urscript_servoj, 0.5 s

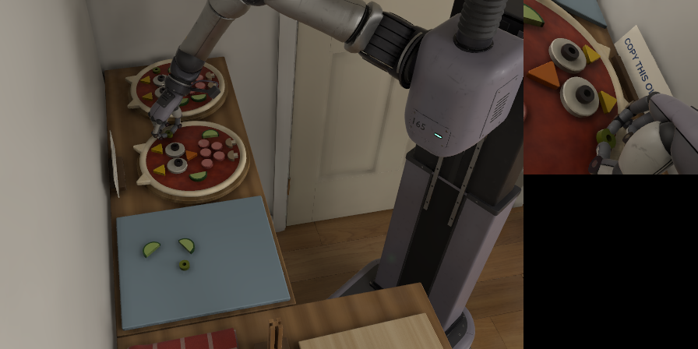R joints 130 46 -43 86 -97 41 52, 371 -532 24, 0 0 -100, 100 0 0, 6, tips 14 26 90, 15 51 91, 6 38 53, -8 36 47. Torso joints 824. Base. Camera 929 390 987, -48 -50 -72, -73 68 1
servoj([2.2665, 0.8070, -0.7430, 1.5084, -1.6989, 0.7146, 0.8992])
rq_move(237)
set_thumb([0.014, 0.026, 0.090])
set_index([0.015, 0.051, 0.091])
set_middle([0.006, 0.038, 0.053])
set_ring([-0.008, 0.036, 0.047])
set_torso([0.824])
set_base([0.000, 0.000, 0.0000])

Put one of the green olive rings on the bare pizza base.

servoj([2.2616, 0.8344, -0.7134, 1.4950, -1.7120, 0.6890, 0.8920])
rq_move(255)
set_thumb([0.015, 0.032, 0.088])
set_index([0.016, 0.047, 0.090])
set_torso([0.825])
set_base([0.000, 0.000, 0.0003])
